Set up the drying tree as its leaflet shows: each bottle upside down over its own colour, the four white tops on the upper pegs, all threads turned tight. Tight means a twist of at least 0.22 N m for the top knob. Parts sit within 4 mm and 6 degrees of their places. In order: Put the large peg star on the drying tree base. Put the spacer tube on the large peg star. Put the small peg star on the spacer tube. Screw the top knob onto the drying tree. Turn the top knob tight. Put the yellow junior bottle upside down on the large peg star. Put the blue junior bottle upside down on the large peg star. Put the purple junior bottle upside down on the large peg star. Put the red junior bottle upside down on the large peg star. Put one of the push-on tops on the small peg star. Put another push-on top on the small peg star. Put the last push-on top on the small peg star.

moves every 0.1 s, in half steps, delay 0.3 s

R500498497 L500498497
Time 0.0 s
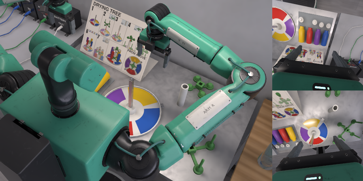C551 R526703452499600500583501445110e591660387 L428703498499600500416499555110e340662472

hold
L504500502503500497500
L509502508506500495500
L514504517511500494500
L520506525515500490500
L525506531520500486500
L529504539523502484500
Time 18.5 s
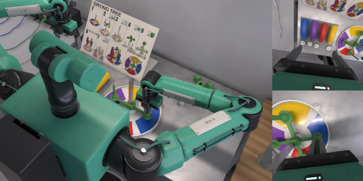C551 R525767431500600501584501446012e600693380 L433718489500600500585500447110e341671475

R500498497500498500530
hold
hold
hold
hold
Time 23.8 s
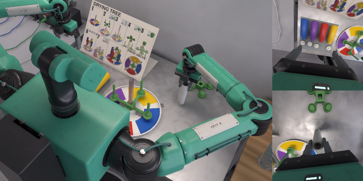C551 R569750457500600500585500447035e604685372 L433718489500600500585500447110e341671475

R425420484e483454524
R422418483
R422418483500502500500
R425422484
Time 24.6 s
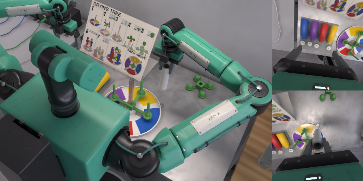C551 R540715451500600500584500446035e598666379 L433718489500600500585500447110e341671475

R425422484
R426428482
R431438484
R443464487e466470522
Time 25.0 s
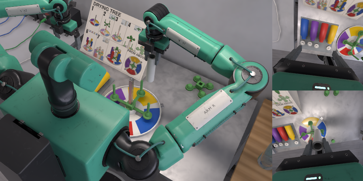C551 R523698448500600500584500446035e590655385 L432718489500600500585500447110e341671475

R460492489e479484515
R480508491
R493512495
R500510497
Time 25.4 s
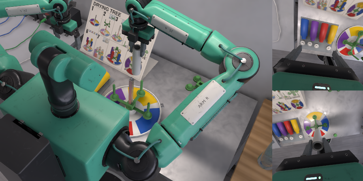C551 R509686445500600500584500446035e582646391 L432718489500600500585500447110e341671475

R500508497
hold
hold
hold
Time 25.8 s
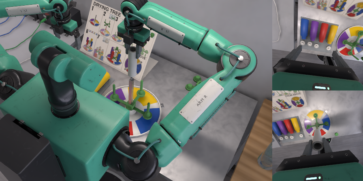C551 R506688444500600500584500446035e581646392 L433718489500600500585500447110e341671475

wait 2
R500510497
R497524497498500501500
R499530496
R500530497
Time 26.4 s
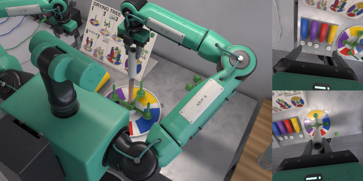C551 R506689445500600500584500446035e581647392 L433718489500600500585500447110e341671475

R500532497
R500538497
R500556497e508526507
R502574496e509534508
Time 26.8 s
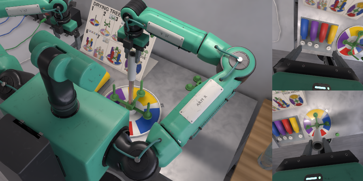C551 R506696445500600499584500446035e582651394 L433718489500600500585500447110e341671475

R502586496e509542511
R500592497e509548514
R499594496e507550515
R499592496e506550513
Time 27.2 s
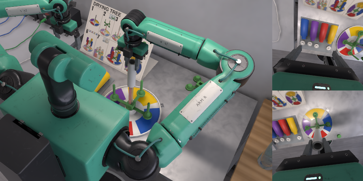C551 R506707445500600499584500446035e583655395 L433718489500600500585500447110e341671475

R499582496
R502566496
R502546496
R500524497
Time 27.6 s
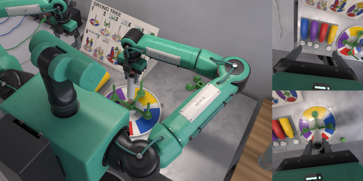C551 R505728445500600499584500446035e585666398 L433718489500600500585500447110e341671475

R499508496
hold
hold
hold
